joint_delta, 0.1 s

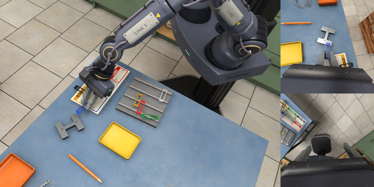R joints -16 13 3 93 -20 81 23, 421 -173 288, 0 0 -100, 0 -100 0, 110. L joints -22 54 -29 83 -31 24 57, 649 217 59, 45 22 -86, 45 -89 1, 16. Torso joints 513. Camera 701 684 811, -27 -50 -82, -94 32 11

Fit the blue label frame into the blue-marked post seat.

R500501500499500500500500 L409515442558490511648497
